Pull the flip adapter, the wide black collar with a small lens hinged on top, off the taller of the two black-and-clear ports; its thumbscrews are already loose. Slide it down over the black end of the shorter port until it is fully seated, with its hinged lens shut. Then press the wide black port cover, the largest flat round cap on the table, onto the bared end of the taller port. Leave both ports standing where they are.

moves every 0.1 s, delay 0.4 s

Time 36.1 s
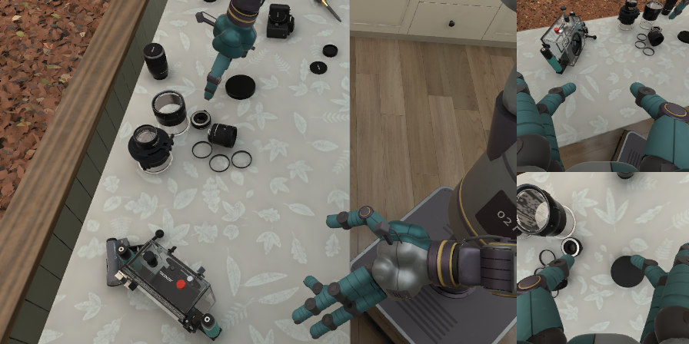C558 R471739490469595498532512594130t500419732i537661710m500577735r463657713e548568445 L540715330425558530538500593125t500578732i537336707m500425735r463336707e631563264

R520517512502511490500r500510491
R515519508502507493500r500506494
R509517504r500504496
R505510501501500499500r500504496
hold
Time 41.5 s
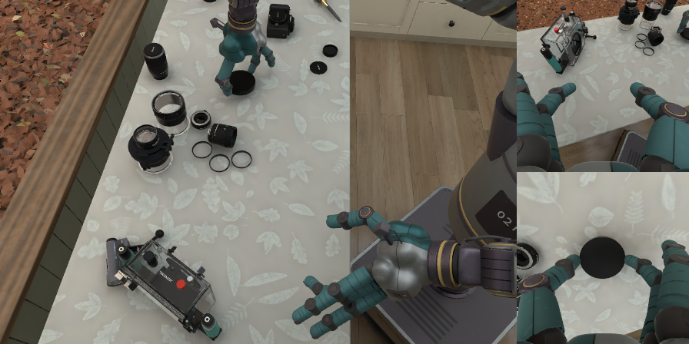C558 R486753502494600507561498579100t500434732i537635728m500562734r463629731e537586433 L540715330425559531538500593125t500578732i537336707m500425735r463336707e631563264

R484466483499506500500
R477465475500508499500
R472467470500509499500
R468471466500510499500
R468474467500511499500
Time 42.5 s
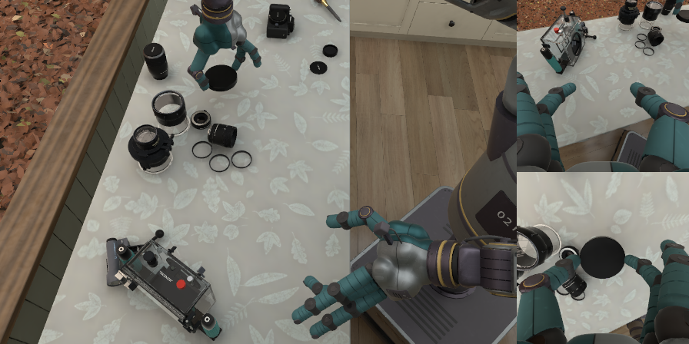C558 R470732486495600507576499566100t500434732i537633729m500562734r463625732e537578415 L540715330425558531538500593125t500578732i537336707m500425735r463336707e631563264

hold
R501497500
hold
hold
R496495496499502501500
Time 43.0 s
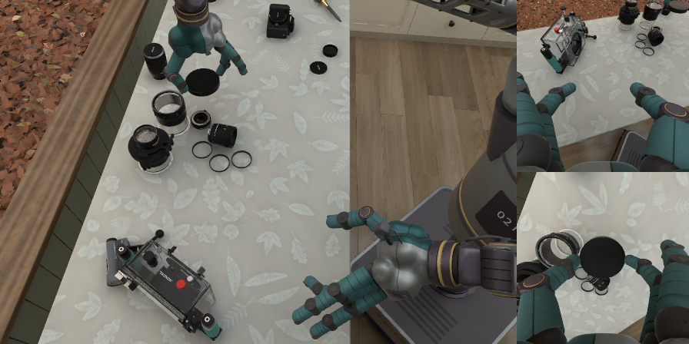C558 R458725475497600509584498554100t500434732i537633729m500562734r463625732e535582406 L540715330425559530538500593125t500578732i537336707m500425735r463336707e631562264

R489492491499504500500
R478489484500507500500e493520491
R469488479500509500500e492526489
R462490476500508501500
R460494477500505501500
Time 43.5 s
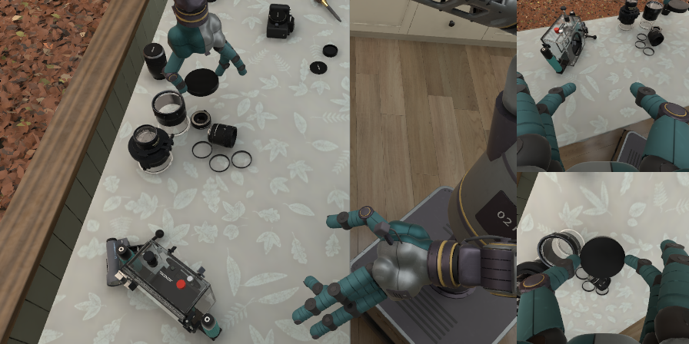C558 R456725474496600508585499553100t500434732i537633729m500562734r463625732e535582406 L540715330425558531538500593125t500578732i537336707m500425735r463336707e631563264

R466502480500502501500
R474508484
R484512490
R493513495
R498508498
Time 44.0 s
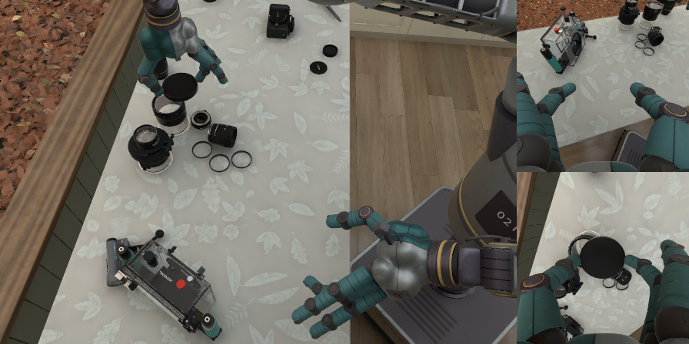C558 R438721463499600508591498541100t500434732i537633729m500562734r463625732e531596404 L540715330425559530538500593125t500578732i537336707m500425735r463336707e631562264

R501502499
hold
hold
R502498500
R502499501
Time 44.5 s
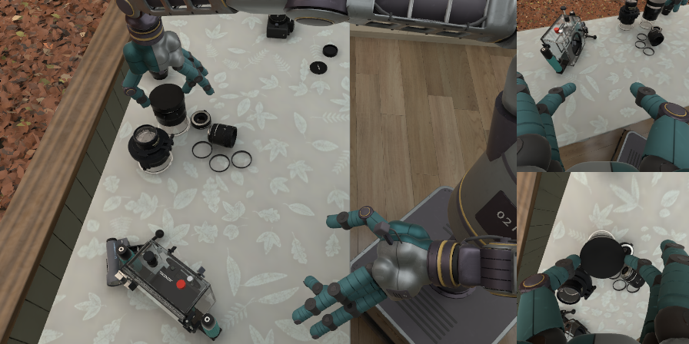C558 R432727460498600508591498541100t500434732i537633729m500562734r463625732e529603406 L540715330425559530538500593125t500578732i537336707m500425735r463336707e631562264

R501500501
R501501501
R501502500
R501502500
R501502500
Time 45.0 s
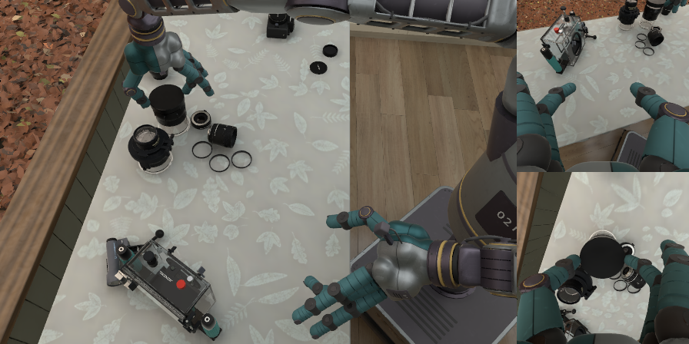C558 R432727460497600508591500541100t500434732i537633729m500562734r463625732e529602405 L540715330425558531538500593125t500578732i537336707m500425735r463336707e631563264

R502502500
R502502499
R502502499
R502502500
R502502500
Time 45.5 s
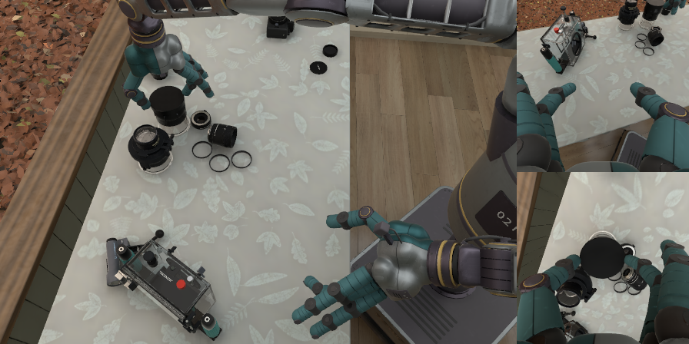C558 R431729460497600508591499541100t500434732i537633729m500562734r463625732e529604406 L540715330425559531538500593125t500578732i537336707m500425735r463336707e631562264

R501502500
R501502500
R502497500
R502497500
hold
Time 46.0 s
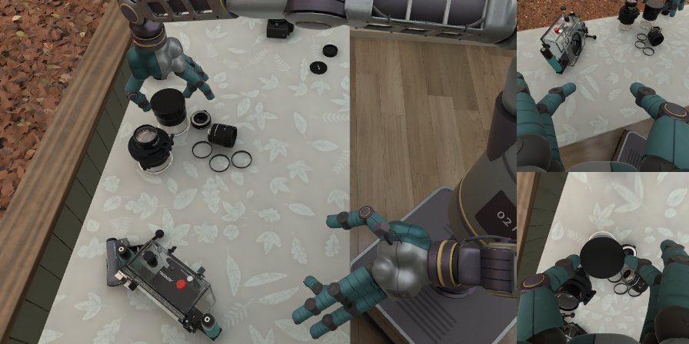C558 R432732460497600508591499541100t500434732i537633729m500562734r463625732e529606407 L540715330425559531538500593125t500578732i537336707m500425735r463336707e631562264

hold
hold
hold
Rt500517498i500499500m500475496
R501500500t500524497m500464493
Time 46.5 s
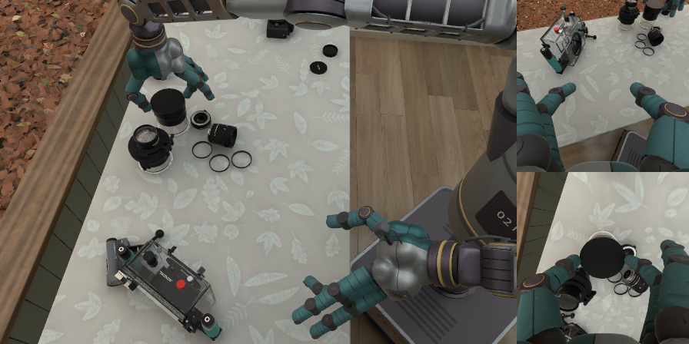C558 R432732460497600508591499541100t500434731i537633729m500562734r463625732e529606406 L540715330425559531538500593125t500578732i537336707m500425735r463336707e631562264

R501502500t500525497i500498500m500463493
R502504500t500526497i500497501m500462493
R502506500i500495502r500499500
R502508500i500494502
R502510500
R502512500
R502514500
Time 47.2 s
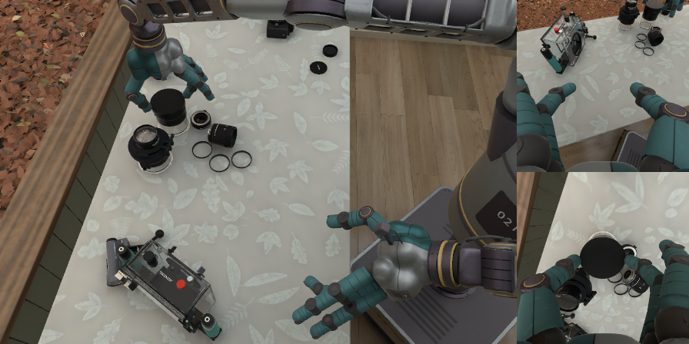C558 R431732460497600508591499541099t500435732i537630730m500562734r463625732e529607407 L540715330425558531538500593125t500578732i537336707m500425735r463336707e631562264

R501499500
hold
hold
hold
hold
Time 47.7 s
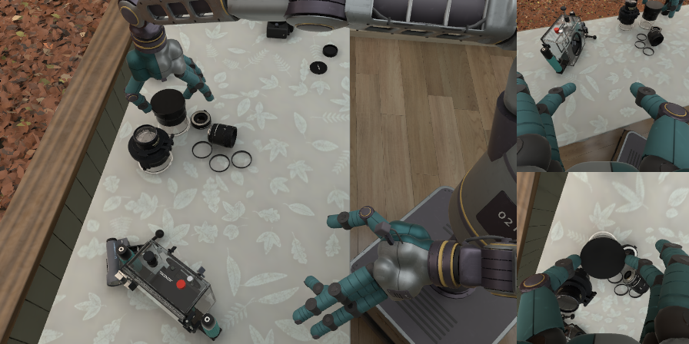C558 R431733460497600509591499541099t500435732i537624732m500563734r463624732e529608407 L540715330425558531538500593125t500578732i537336707m500425735r463336707e631563264

hold
R502499500t500523496m500466494
Rt500510499m500484499
Rt500499500m500500501
R502498500m500501500
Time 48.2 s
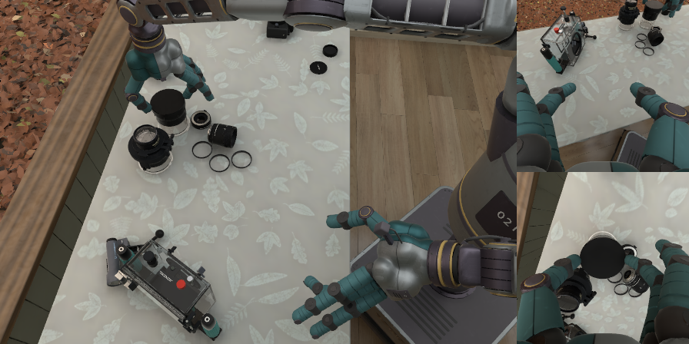C558 R431732460498600508591499541099t500435732i537624732m500562734r463624732e529607407 L540715330425558531538500593125t500578732i537336707m500425735r463336707e631562264

Rt500499500m500501500
Rt500499501m500502500
R502498500t500497501m500503500
R502497500t500479501i500518491m500516500r500519490
R502493500503499502500t500471500i500527485m500523500r500527485
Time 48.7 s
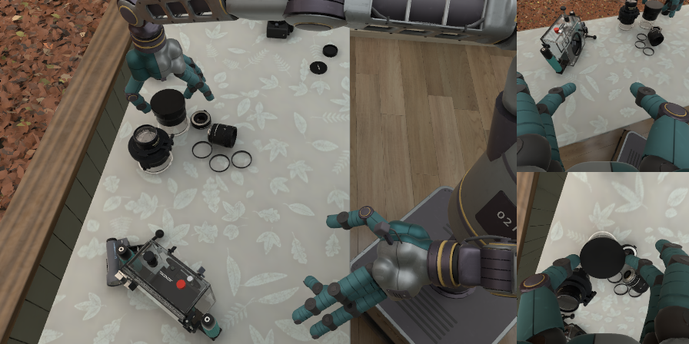C558 R431733460497600508591499541104t500432732i537624732m500565734r463624732e529607407 L540715330425559531538500593125t500578732i537336707m500425735r463336707e631562264

R502487501506498504500i500522487m500518500r500526485
R501480500510497507500t500487498i500519487r500521485
R501476501513496508500t500496499i500515489r500514489
R500476499515496509500t500501499i500512491r500509492
R499478499517496509500t500503499i500506495
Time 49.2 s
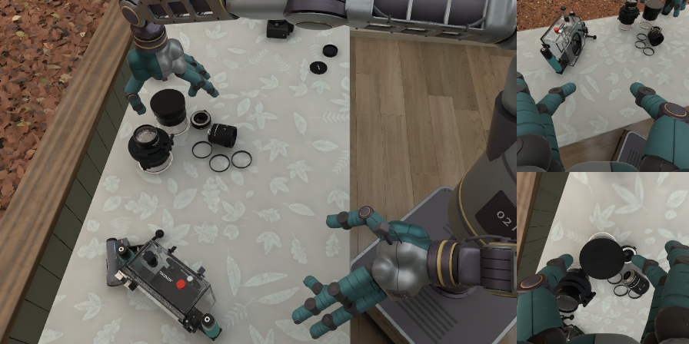C558 R431731460494599511590500543150t500407734i537647719m500585735r463649719e530602403 L539715330425559531538500593125t500578732i537336707m500425735r463336707e631562264

R498480498517496509500t500503499i500502498r500502498
R497480498517495510500t500503500
R497480499518495510500t500504500i500502498r500501499
R497480498518496509500i500504496
R495480497517496509500
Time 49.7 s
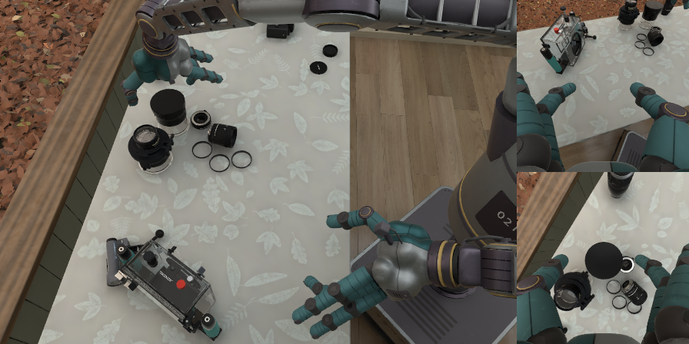C558 R430721461476591533586504551153t500406732i537662708m500587735r463663707e536589381 L540715330425558531538500593125t500578732i537336707m500425735r463336707e631563264

R494480497517496510500
R495480498517496510500i500505495
R495479498515497509500
R496479499511498506500
R496482499507499504500
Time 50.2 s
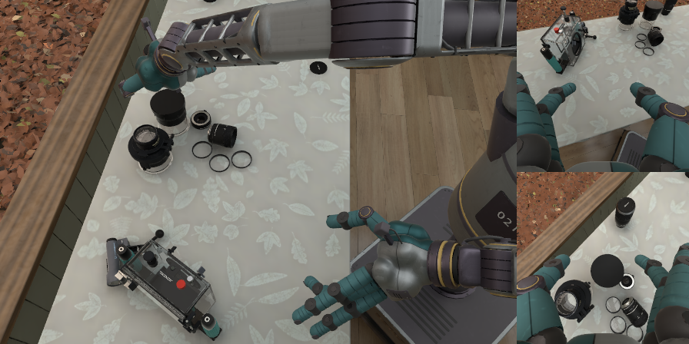C558 R427711461457573553580503560150t500409732i537660710m500587735r463664706e543590359 L540715330425558531538500593125t500578732i537336707m500425735r463336707e631562264

R498489500
R500495500502500501500
hold
hold
hold
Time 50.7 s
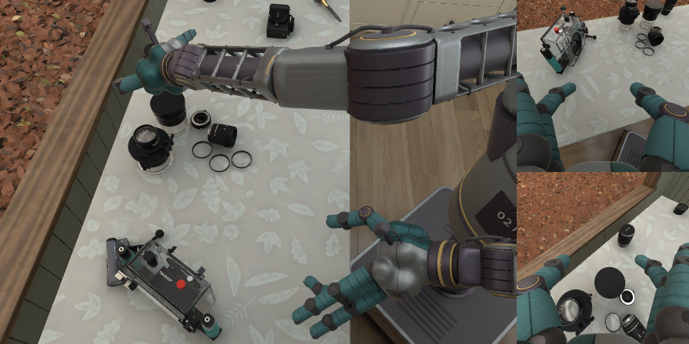C558 R424703460448560561577501564150t500409732i537661710m500587735r463664706e547598347 L540715330425558531538500593125t500578732i537336707m500425735r463336707e631562264

hold
hold
hold
hold
hold
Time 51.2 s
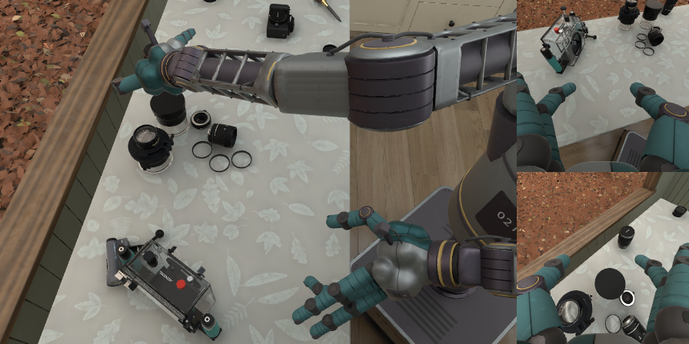C558 R424703460448559562577501564150t500409732i537661710m500587735r463664706e548599346 L540715330425559530538500593125t500578732i537336707m500425735r463336707e631562264

hold
hold
hold
hold
hold
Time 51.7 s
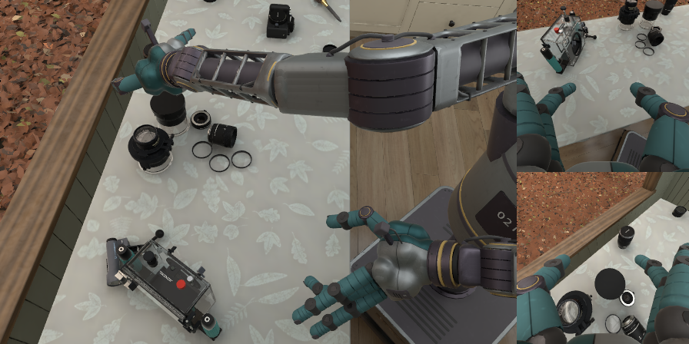C558 R424703460448559562577501564150t500409732i537661710m500587735r463664706e548599346 L540715330425559530538500593125t500578732i537336707m500425735r463336707e631562264

done
